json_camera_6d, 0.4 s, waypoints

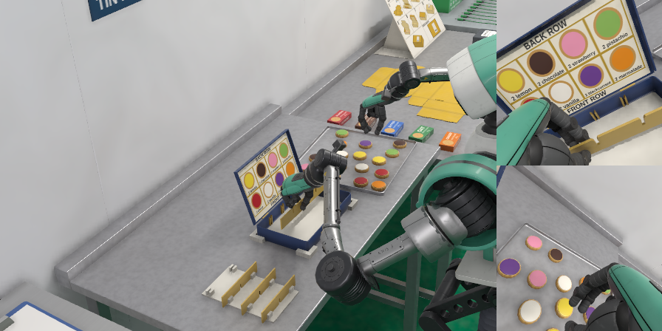R 377 -109 2042, 7 86 51, -79 -27 56, 16, tips 15 31 125, 24 63 125, 6 62 125, -10 40 66, -22 39 59. L 140 108 1825, 11 77 63, 87 22 -43, 0, tips 15 -38 124, 24 -51 126, 5 -52 125, -10 -44 56, -22 -42 51. Base. Camera 1089, -7 -86 -50
{"right": {"position": [0.377, -0.109, 2.042], "rotation": [-0.614, 0.437, -0.657, -0.786, -0.266, 0.558], "gripper": 0.016, "thumb": [0.015, 0.031, 0.125], "index": [0.024, 0.063, 0.125], "middle": [0.006, 0.062, 0.125], "ring": [-0.010, 0.040, 0.066], "little": [-0.022, 0.039, 0.059]}, "left": {"position": [0.140, 0.108, 1.825], "rotation": [0.471, -0.601, 0.645, 0.875, 0.224, -0.430], "gripper": 0.000, "thumb": [0.015, -0.038, 0.124], "index": [0.024, -0.051, 0.126], "middle": [0.005, -0.052, 0.125], "ring": [-0.010, -0.044, 0.056], "little": [-0.022, -0.042, 0.051]}, "base": [0.000, 0.000, 0.000]}

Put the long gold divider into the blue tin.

{"right": {"position": [0.378, -0.109, 2.042], "rotation": [-0.614, 0.437, -0.657, -0.786, -0.266, 0.558], "gripper": 0.017, "thumb": [0.015, 0.031, 0.124], "index": [0.024, 0.063, 0.125], "middle": [0.006, 0.062, 0.125], "ring": [-0.010, 0.040, 0.065], "little": [-0.022, 0.039, 0.060]}, "left": {"position": [0.142, 0.113, 1.831], "rotation": [0.471, -0.605, 0.642, 0.875, 0.225, -0.430], "gripper": 0.000, "thumb": [0.017, -0.053, 0.119], "index": [0.022, -0.043, 0.122], "middle": [0.006, -0.047, 0.122], "ring": [-0.010, -0.044, 0.056], "little": [-0.022, -0.042, 0.051]}, "base": [0.000, 0.000, 0.000]}
